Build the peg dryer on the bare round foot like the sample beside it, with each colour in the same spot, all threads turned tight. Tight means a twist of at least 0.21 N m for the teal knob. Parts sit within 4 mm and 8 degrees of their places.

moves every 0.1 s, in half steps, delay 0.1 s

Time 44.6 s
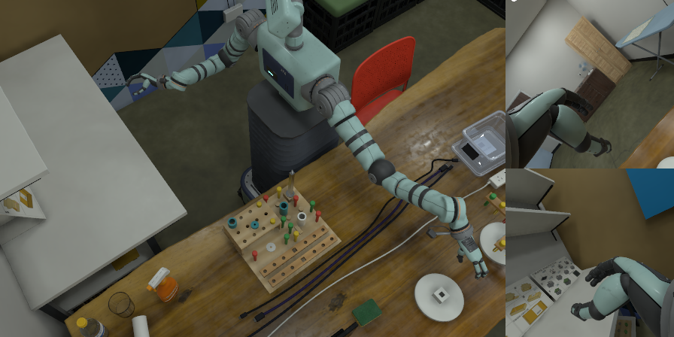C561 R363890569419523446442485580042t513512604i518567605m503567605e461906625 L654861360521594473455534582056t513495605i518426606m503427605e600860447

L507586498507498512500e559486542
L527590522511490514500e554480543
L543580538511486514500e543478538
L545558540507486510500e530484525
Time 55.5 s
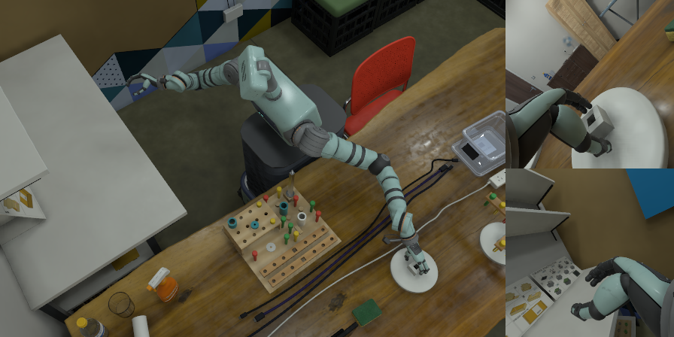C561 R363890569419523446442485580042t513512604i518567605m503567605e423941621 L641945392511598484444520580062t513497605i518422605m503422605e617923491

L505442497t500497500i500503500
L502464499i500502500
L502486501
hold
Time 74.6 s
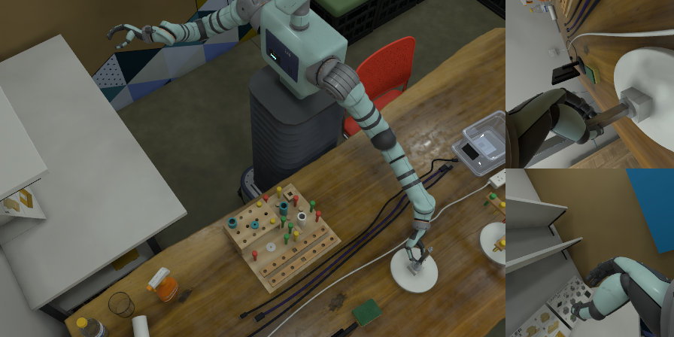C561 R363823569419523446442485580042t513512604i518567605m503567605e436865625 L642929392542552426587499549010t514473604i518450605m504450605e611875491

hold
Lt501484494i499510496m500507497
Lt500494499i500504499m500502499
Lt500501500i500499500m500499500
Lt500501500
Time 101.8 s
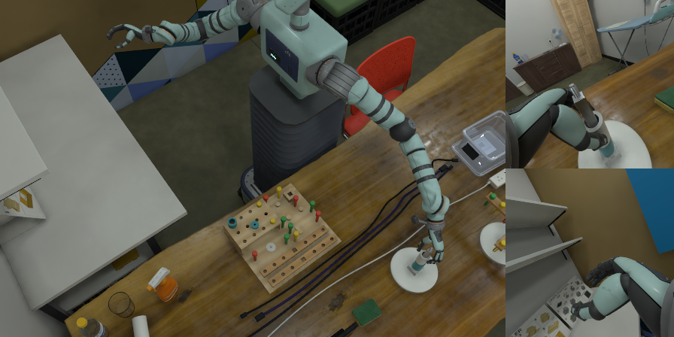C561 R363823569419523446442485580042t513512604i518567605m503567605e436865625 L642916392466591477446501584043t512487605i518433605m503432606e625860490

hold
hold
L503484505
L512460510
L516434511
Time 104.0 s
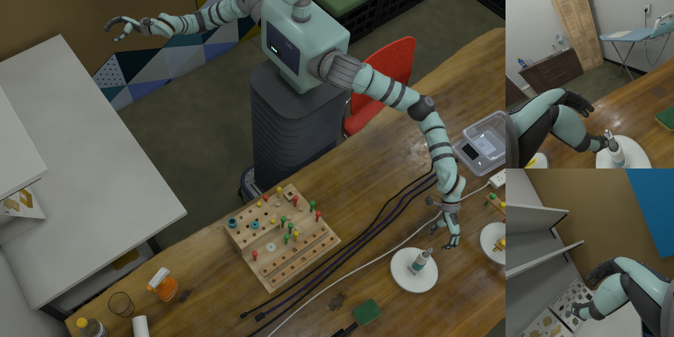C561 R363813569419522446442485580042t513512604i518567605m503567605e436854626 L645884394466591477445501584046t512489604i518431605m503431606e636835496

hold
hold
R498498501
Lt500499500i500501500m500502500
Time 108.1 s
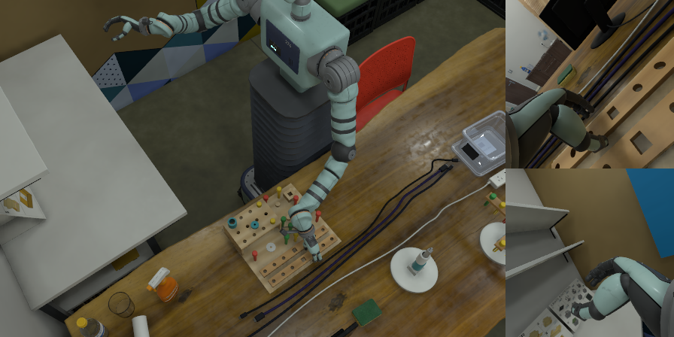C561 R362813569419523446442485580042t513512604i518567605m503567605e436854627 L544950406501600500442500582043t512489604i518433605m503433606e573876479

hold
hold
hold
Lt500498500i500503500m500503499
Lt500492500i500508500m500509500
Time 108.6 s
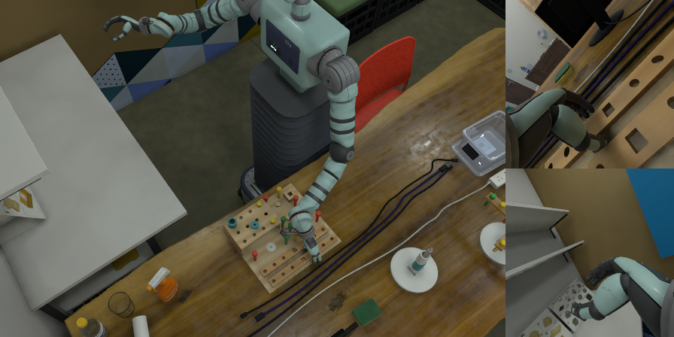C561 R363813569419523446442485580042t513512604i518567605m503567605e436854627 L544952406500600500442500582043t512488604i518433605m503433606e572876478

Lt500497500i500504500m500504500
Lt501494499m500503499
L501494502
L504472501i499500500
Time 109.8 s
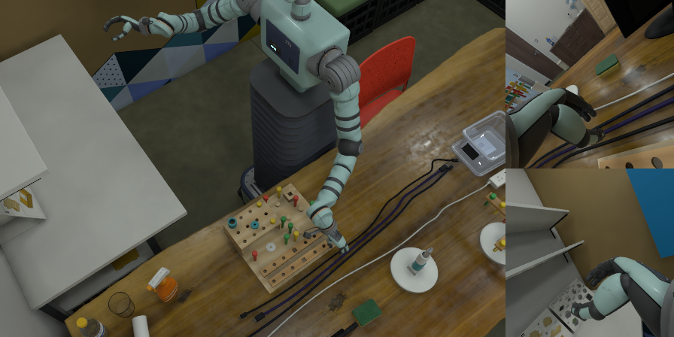C561 R363813569419523446442485580042t513512604i518567605m503567605e436853627 L568928404499600500416499554023t513478604i518443605m503442605e581877484

L610436495501448498500t500500501i500501500m500502500e497492480
L610436495501448498500t500496499i500503499m500503499e496486470
L610436495501448498500t500502500i500498500m500501500
L612436493501448498500t500502500
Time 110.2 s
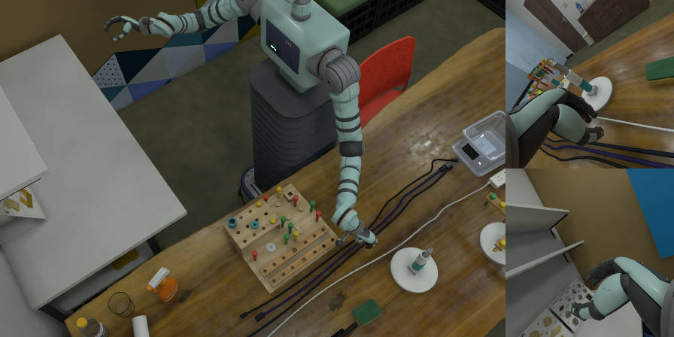C561 R363813569419523446442485580042t513512604i518567605m503567605e436853627 L592915402499600500402499518018t513475604i518446605m503444605e581875480

L610436493501448498500i500498501
L610436495501448498500
L610436495499448498500
L606438493499450498500e537436436
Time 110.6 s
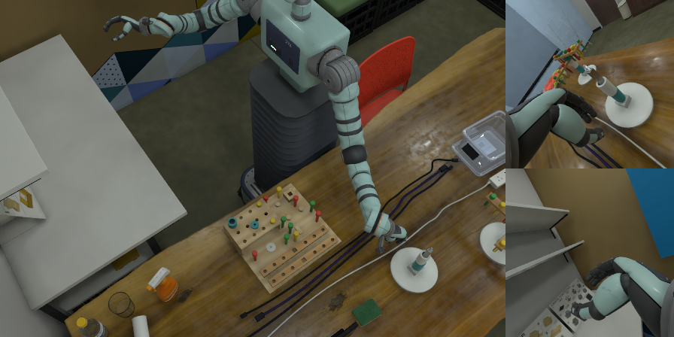C561 R363813569419523446442485580042t513512604i518567605m503567605e436853627 L616902400499600500402499479020t513477604i518444605m503444605e582868469

L597444495501454498500
L571464498501466498500
L542484500501480498500
L520494502
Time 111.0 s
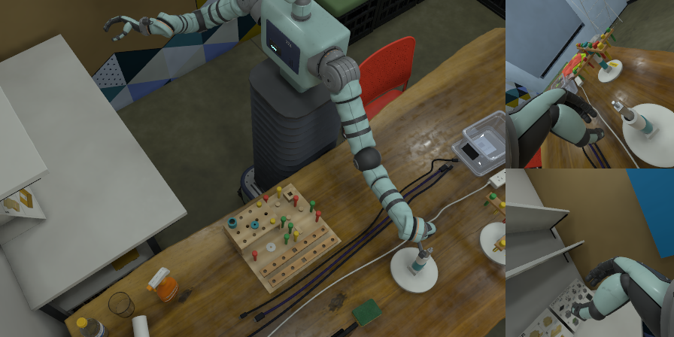C561 R363813569419523446442485580042t513512604i518567605m503567605e436853627 L635892399499600500414500449020t513477604i518444606m503444605e589855456

hold
hold
hold
hold
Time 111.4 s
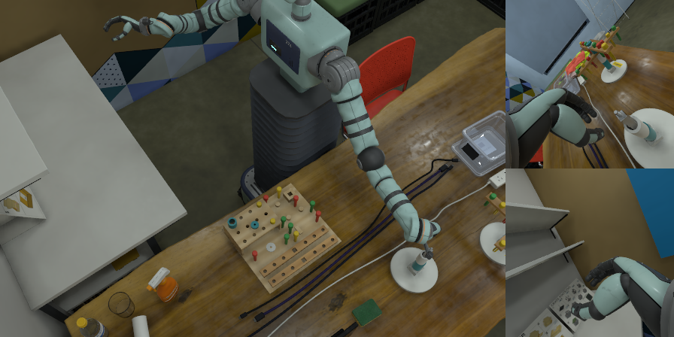C561 R363813569419523446442485580042t513512604i518567605m503567605e436853627 L638892398500600501416500446020t513477604i518444606m503444605e591852455

hold
L477512500498512499500t500506501i500494500m500494501
L449528498496528499500t500511501i500489500m500489501
L424544497496542501500t500510500
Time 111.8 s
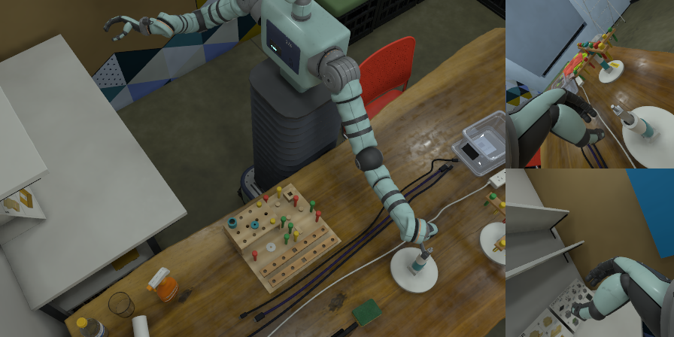C561 R363813569419523446442485580042t513512604i518567605m503567605e436853627 L633895398501600499411500454029t513481605i518439606m503440605e588858459

L407556498494552500500
L399562498494556498500e491558568
L395564494494558500500e500542563
L397566495493558502500e505532554
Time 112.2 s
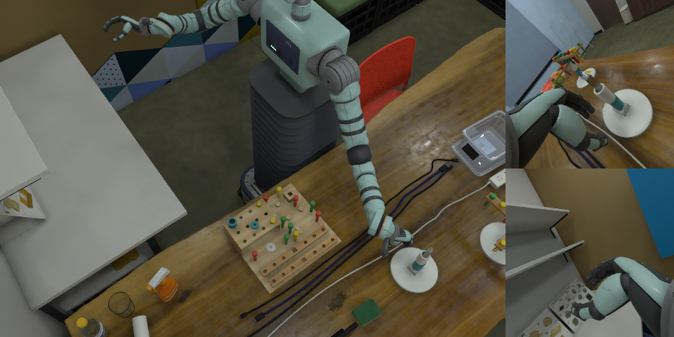C561 R363813569419523446442485580042t513512604i518567605m503567605e436853627 L614907397501600496401501488041t513487604i518433606m503434606e585868469

L397566495493558502500e509522546
L398566493495558503500e511514534
L398564493494558505500e512508522
L398564493494558505500e511504514
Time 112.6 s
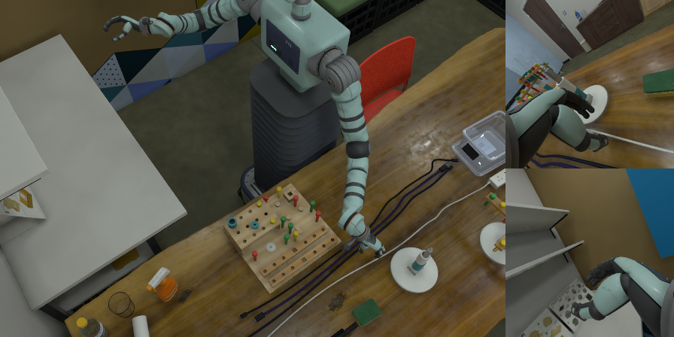C561 R363813569419523446442485580042t513512604i518567605m503567605e436853627 L591922395498600492405500532042t513488604i518433606m503434606e586873479

L400564494494558505500
L402562492494556507500
L409560492494552505500
L435550494497538503500
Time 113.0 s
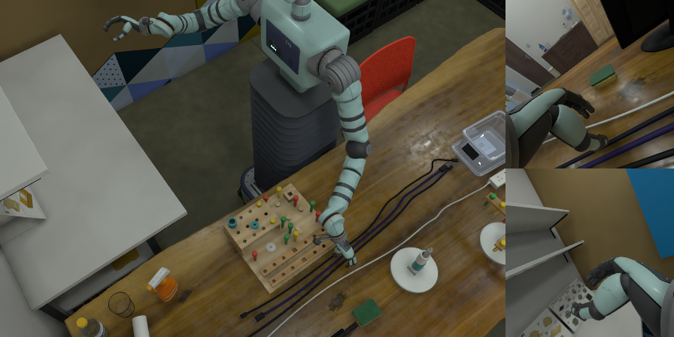C561 R363813569419523446442485580042t513512604i518567605m503567605e436854627 L568936394491599491427500568042t513488604i518433606m503434606e587874480

L464538496497524503500
L486520498
hold
hold
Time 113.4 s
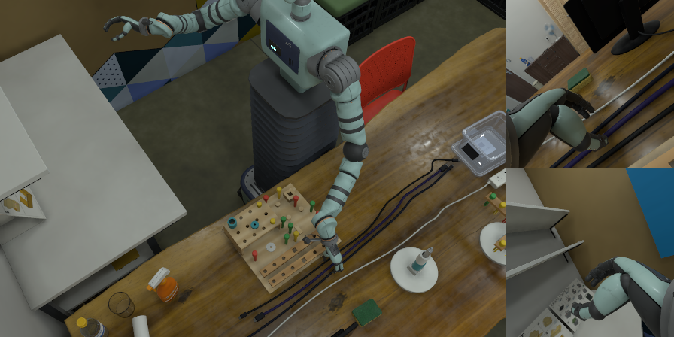C561 R363813569419523446442485580042t513512604i518567605m503567605e436854627 L561944393489599491438500578042t513488604i518433606m503434606e584873478

hold
L512496508
L519498512
L514506508500498500500
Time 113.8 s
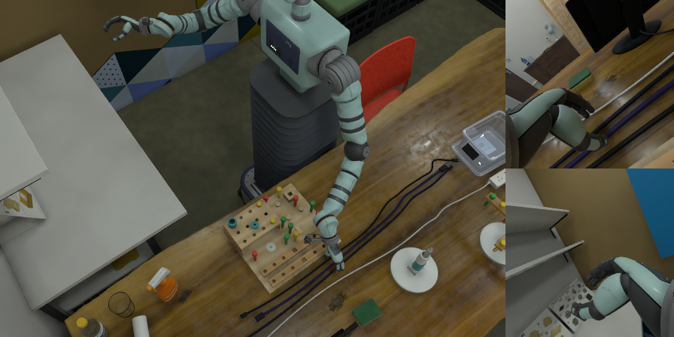C561 R363813569419523446442485580042t513512604i518567605m503567605e436854627 L562943394489599491438500578042t513488604i518433606m503434606e585873478

L507512504
L501508502
hold
hold
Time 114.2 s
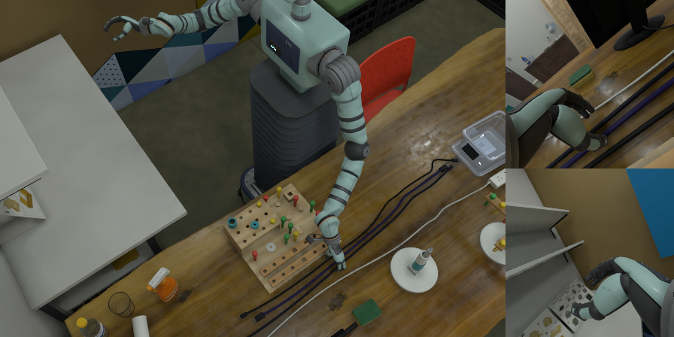C561 R363813569419523446442485580042t513512604i518567605m503567605e436854627 L563946395489599491437500578042t513488604i518433606m503434606e585874479

L502496501
L504496501
L508490507
L513484512
L512494510
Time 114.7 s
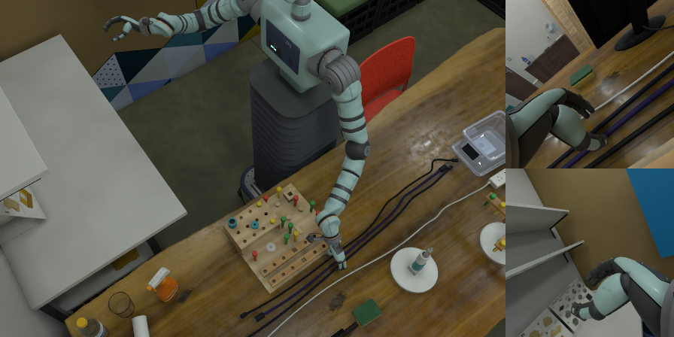C561 R363813569419523446442485580042t513512604i518567605m503567605e436854627 L564945395489599491437500578042t513488604i518433606m503434606e586874479

L505506504
L502506501
hold
L500498500
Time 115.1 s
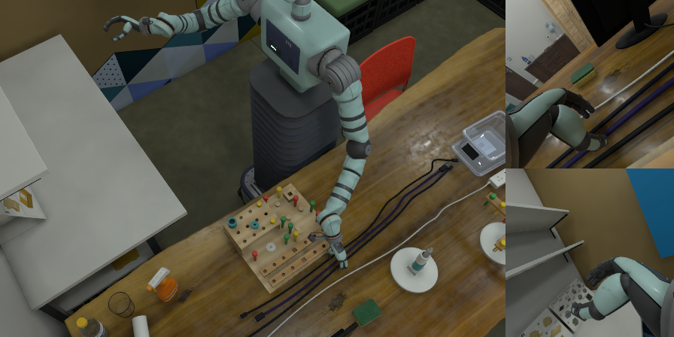C561 R363813569419523446442485580042t513512604i518567605m503567605e436854627 L565946396489599491437500578042t513488604i518433606m503434606e587874480

hold
L501500502
L500516500
L497532497
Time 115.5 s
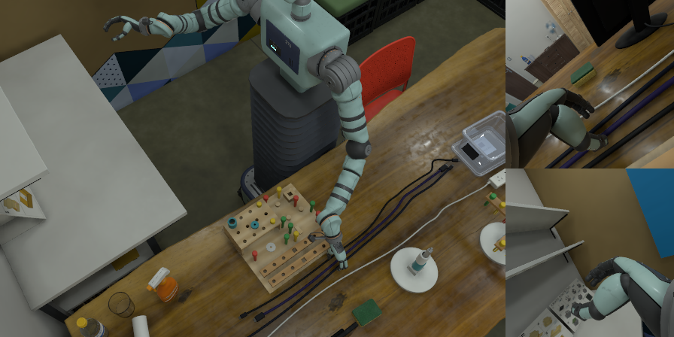C561 R363813569419523446442485580042t513512604i518567605m503567605e436854627 L565947396489599491437500578042t513488604i518433606m503434606e587874480

L495536496
L496532499
L500516500
L501510502
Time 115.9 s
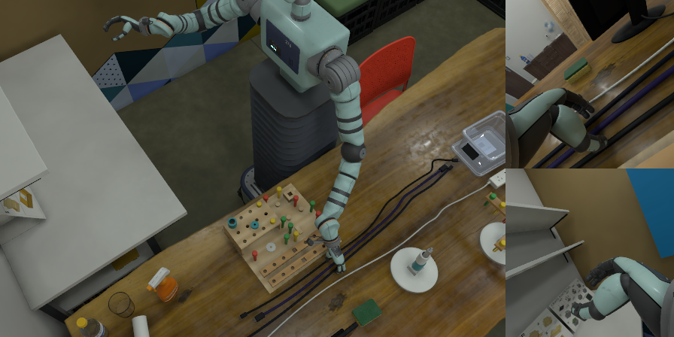C561 R363813570419523446442485580042t513512604i518567605m503567605e436853627 L564953395488599491437500578042t512488604i518433606m503434606e582874477

hold
hold
Lt501497501i500503500m500504500
Lt501491501i500509500m500506500
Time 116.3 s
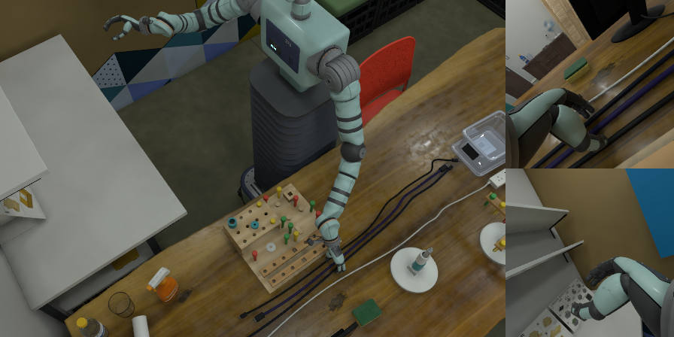C561 R363813570419522446442485580042t513512604i518567605m503567605e436854627 L564953395488599491437500578041t512487604i518433606m503434606e581874477

Lt501490501i500511500
Lt501493500i500506500m500506500
Lt501498499
Lt501491498i500505499m500504499
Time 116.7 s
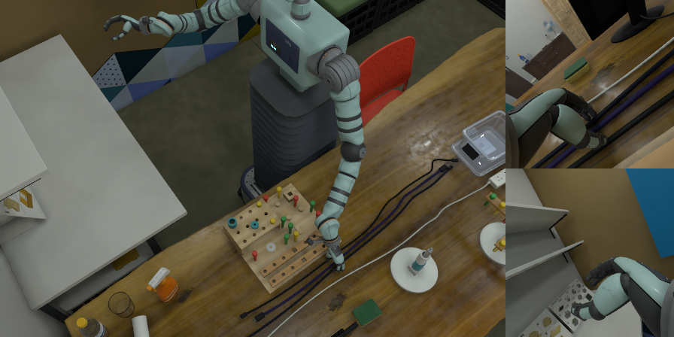C561 R362813570419522446442485580042t513512604i518567605m503567605e436854627 L564953396488599491437499578031t512485605i518443606m503440606e582874477

Lt501498500i500502500m500503500
Lt501491499i500505499m500503499
Lt502482497i499508497m500505498
Lt503474494i499513495m500507497
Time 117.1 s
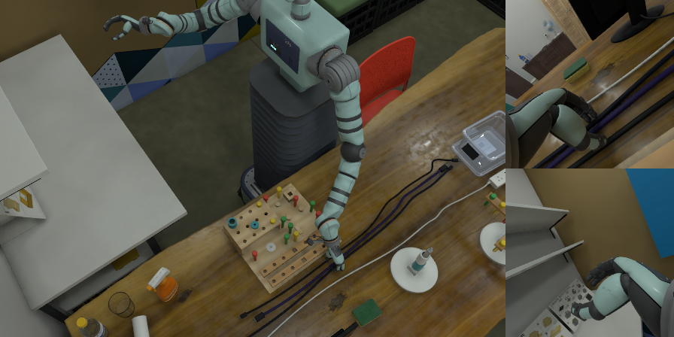C561 R363813570419522446442485580042t513512604i518567605m503567605e436853627 L564953395488599491437499578028t512486604i518446605m503444605e582874477

hold
Lt501497500i500497502m500500501
L504502499t499506502i501488504m500496502e505496497
L504478499t499507503m500495503
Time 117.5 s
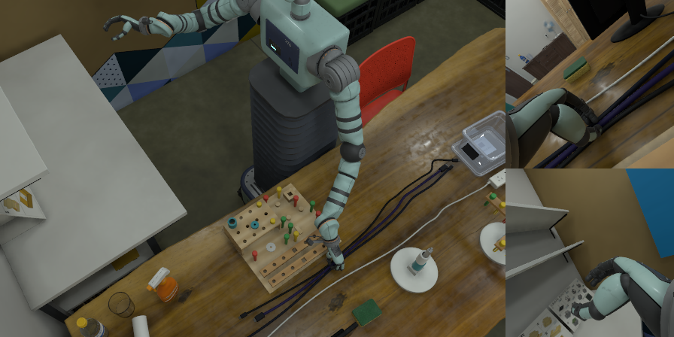C561 R362813570419523446442485580042t513512604i518567605m503567605e436853627 L564953396488599491437500578008t513472602i517454603m503448604e581874477

L504450499500500500500t499507503i501490503
L510420501t500502501i500496501m500498501
L520400504500498500500i500499500m500500499
L538400505500482500500m500501499
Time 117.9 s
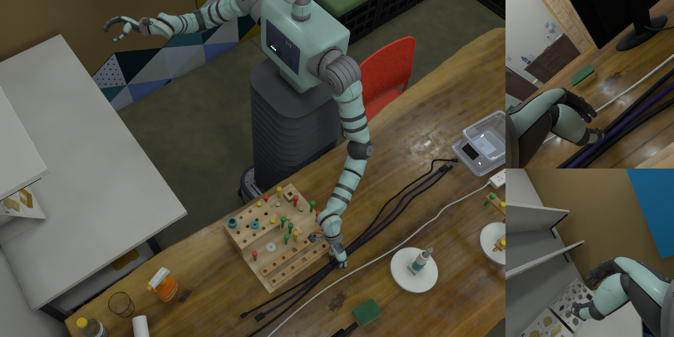C561 R363813569419523446442485580042t513512604i518567605m503567605e436853627 L566941395488599491437500578022t512478605i518444606m503443606e588873480

L557412504500462500500t500499499e514502517
L574426503500450500500e504504509
L589438503501446498500e496504505
L596442505501444498500
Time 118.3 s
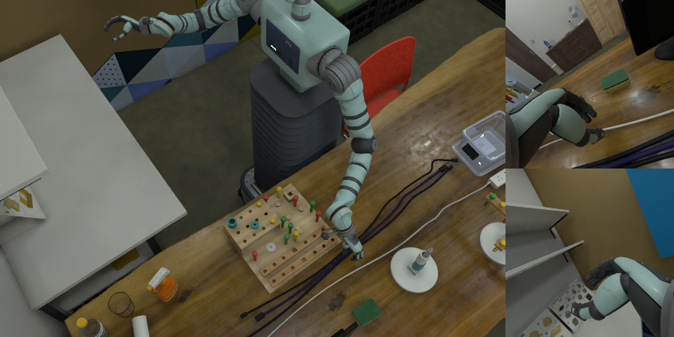C561 R363813570419523446442485580042t513512604i518567605m503567605e436854627 L579923396491599488418499557020t513477604i518444605m503444605e592873484

L598442506501444498500
L598440506501444498500
L598440506501444498500
L596442505501444498500e490484462
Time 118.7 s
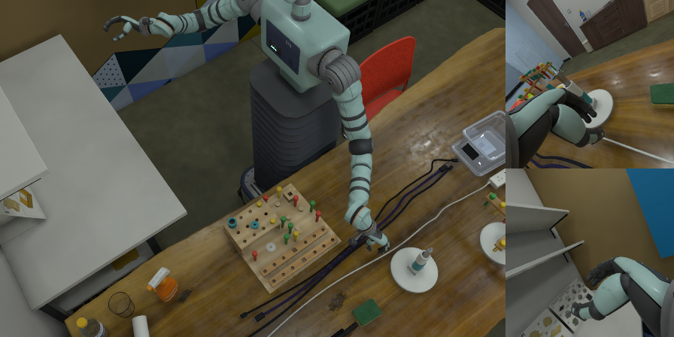C561 R363813569419523446442485580042t513512604i518567605m503567605e436853627 L600911396496599486402499519020t513477604i518444605m503444605e589874482

L597442503501444498500
L599440504501444498500
L598442506501444498500
L594442505501444498500
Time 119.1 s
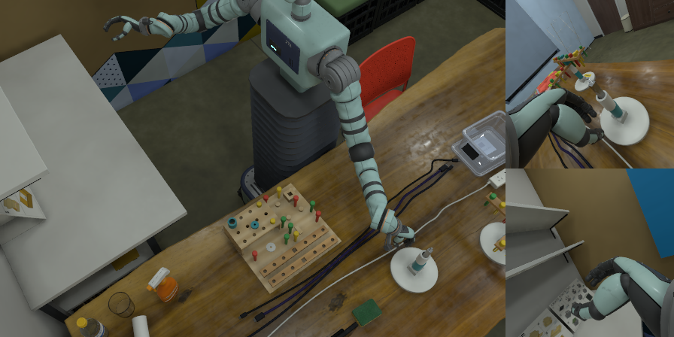C561 R363813569419523446442485580042t513512604i518567605m503567605e436853627 L622899396503599486403499477020t513477604i518444605m503444605e588869472

L586448504501450498500
L563468504501464498500
L538486505499478498500
L517494505499490498500
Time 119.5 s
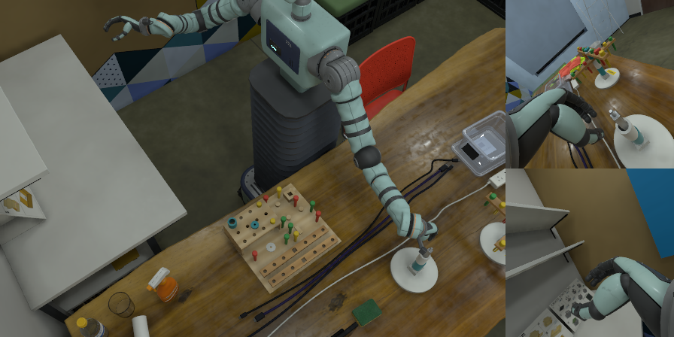C561 R363813569419523446442485580042t513512604i518567605m503567605e436853627 L638892397507599488415500448020t513477604i518444605m503444605e589859461

hold
L501496502
L499496502500500500500
L498500501500502500500t500504500i500497500m500497500
L480514505500512500500t500509500i500491500m500491500e500520521
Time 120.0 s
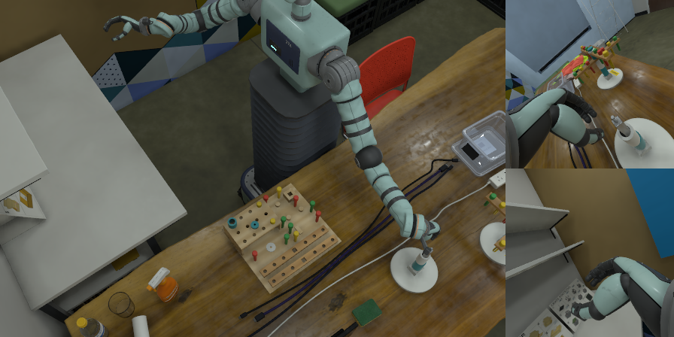C561 R363813569419523446442485580042t513512604i518567605m503567605e436853627 L639891397508599488416500446020t513477604i518444605m503444605e590858460

L460528509500526500500t500510500i500490500m500490500
L438546511500540500500
L421558512500552500500
L413564514499556502500
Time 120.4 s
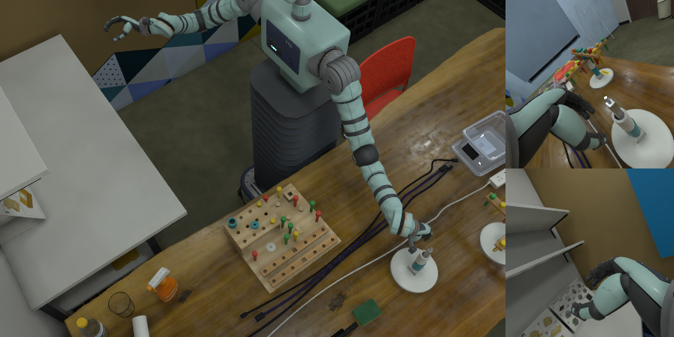C561 R363813569419523446442485580042t513512604i518567605m503567605e436853627 L631898398506599487407501462038t513486604i518435605m503435605e589865468

L410566515499558502500e514536575
L411568514499558502500e522524569
L413570514499558502500e523514557
L413568512499558502500e524508547
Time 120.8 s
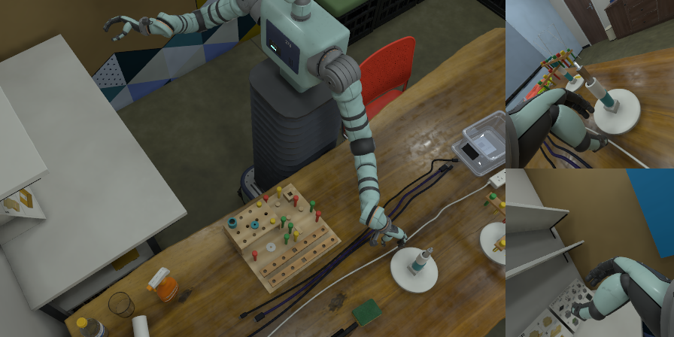C561 R363813569419523446442485580042t513512604i518567605m503567605e436853627 L611913401500599485400501504041t513487604i518434605m503434605e591874483

L413568514499558502500e523502536
L411568512499558502500
L413568512501558502500
L415566513501556502500
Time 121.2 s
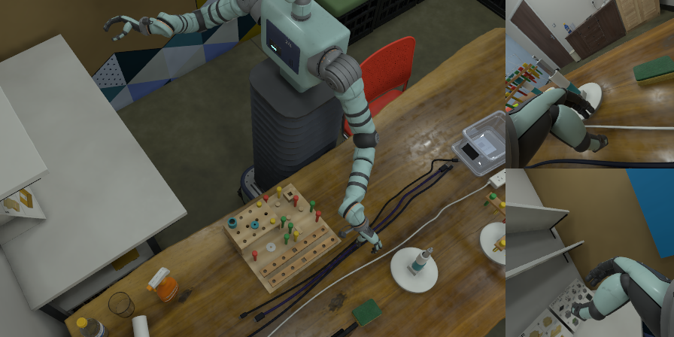C561 R363813569419523446442485580042t513512604i518567605m503567605e436853627 L591929404494599487411501546041t513488604i518434605m503434605e595874491

L422562511499552502500
L444552505499538502500
L468538501499522502500
L485520500499510502500
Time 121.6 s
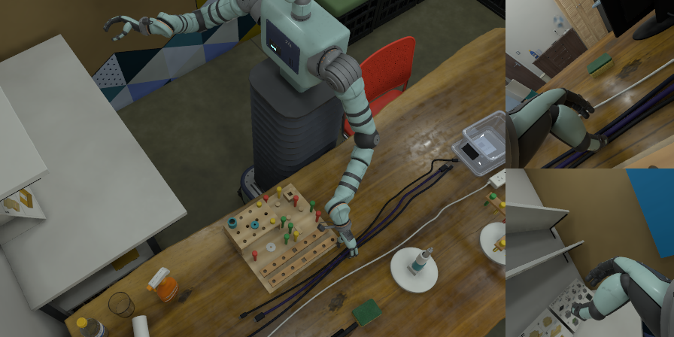C561 R363813569419523446442485580042t513512604i518567605m503567605e436853627 L574943406490599491434500575041t513488604i518434605m503434605e595874491

hold
hold
hold
L479494500500502500500e495500494
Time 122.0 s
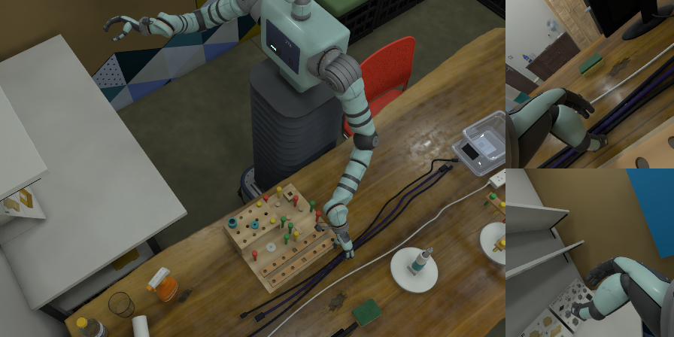C561 R363813569419523446442485580042t513512604i518567605m503567605e436853627 L572946406488599491437500578041t513488604i518434605m503434605e595874490

L454490499500504500500
L430484498500506500500
L411482499500508500500
L404480499500508500500
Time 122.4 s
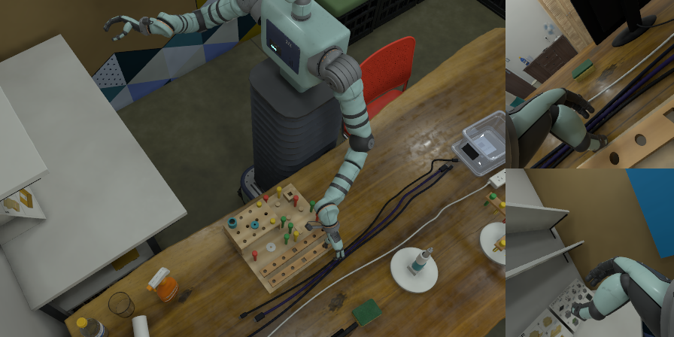C561 R363813569419523446442485580042t513512604i518567605m503567605e436853627 L560944406488599491440500580041t513488604i518434605m503434605e591876489

L413482500500506500500
L440496499500504500500
L469510499
L488508499
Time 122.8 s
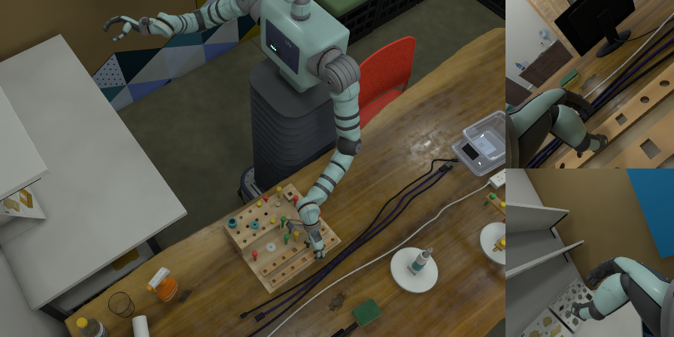C561 R362813569419523446442485580042t513512604i518567605m503567605e436853627 L544942406488599492443500582041t513488604i518434605m503434605e580878487

hold
hold
hold
L501516498e501496490
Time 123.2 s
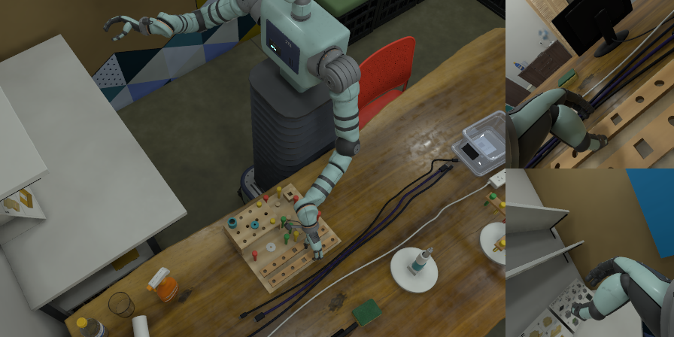C561 R363813569419523446442485580042t513512604i518567605m503567605e436853627 L543943406488599492443500582041t513488604i518434605m503434605e578878486

L497534495
L497536495
L497530497
L500516500
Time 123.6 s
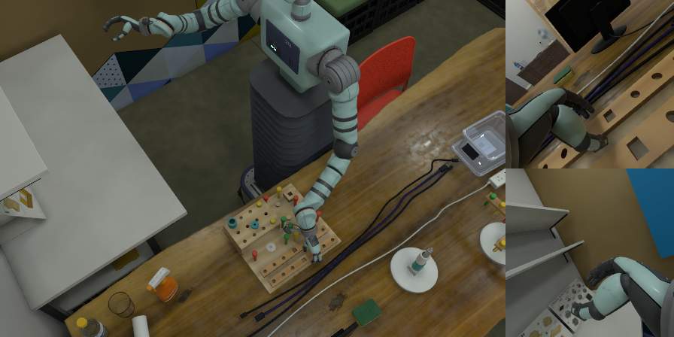C561 R363813569419523446442485580042t513512604i518567605m503567605e436854627 L542950405488599492443500582041t513488604i518434605m503434605e576878483

hold
L501498502
hold
Lt500497500i500503500m500503500
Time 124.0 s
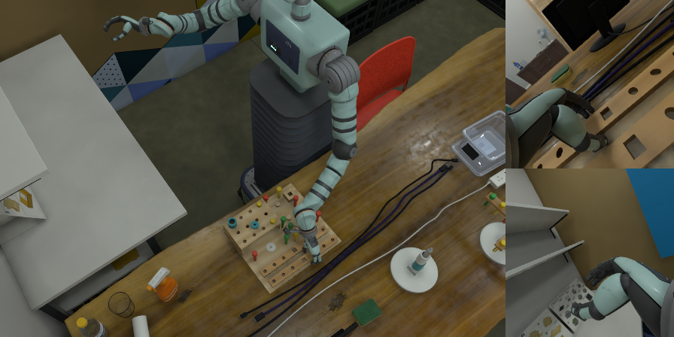C561 R363813569419523446442485580042t513512604i518567605m503567605e436853627 L542952405488599492443500582041t513488604i518434605m503434605e575877482

Lt500491500i500508500m500509500
Lt500497500i500501500m500501500
Lt501493499i500503499m500503499
Lt501487497i499506498m501505498
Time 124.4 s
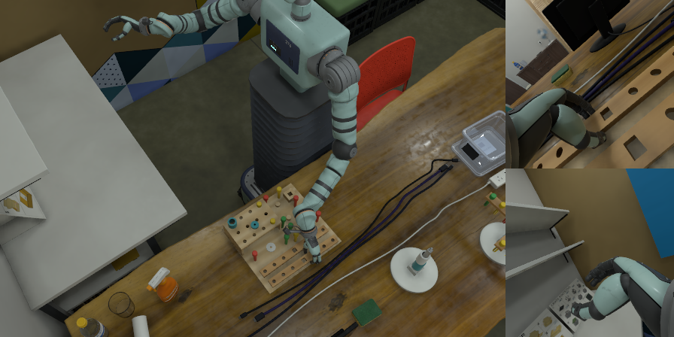C561 R363813569419523446442485580042t513512604i518567605m503567605e436853627 L542952404488599492443500582034t513483604i518438605m503435606e575877482

Lt502482496i499511498m501507498
Lt501484496
Lt502484495i500514497m500511497
Lt502484495i500516496
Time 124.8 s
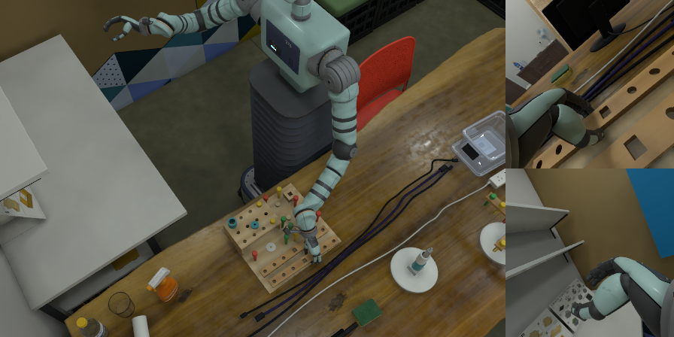C561 R363813569419523446442485580042t513512604i518567605m503567605e436853627 L542952404488599492443500582028t513477603i517438605m504435605e575877482

L499496502m500511497
hold
hold
L501468502
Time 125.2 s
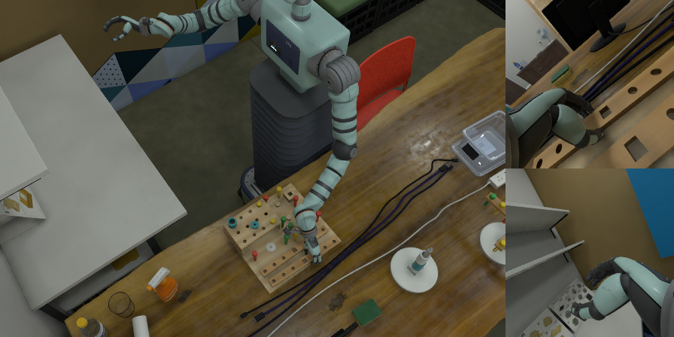C561 R363813569419523446442485580042t513512604i518567605m503567605e436853627 L543952404488599492443500582027t513477603i518438605m503436605e575877482

L507440504
L527420502500492500500t502482495m500507499
L549412498500480500500e527502520
L576418495500464500500e522502519
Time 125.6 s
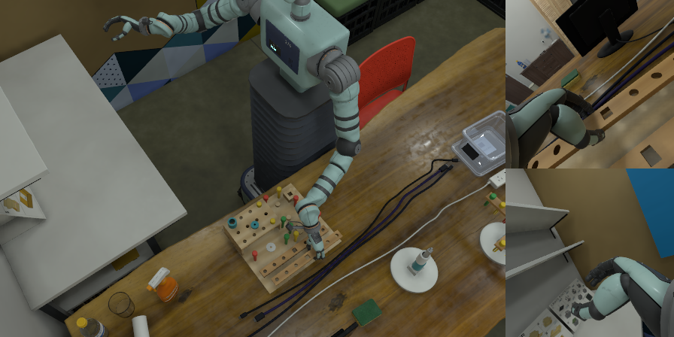C561 R362813569419523446442485580042t513512604i518567605m503567605e436853627 L546939404488599491440500580027t513479604i518440605m503439605e579878486

L600430494500452500500e510502517
L610438493500448500500e501502511
L614440494499446498500e497500503
L616440494499444498500e494500492
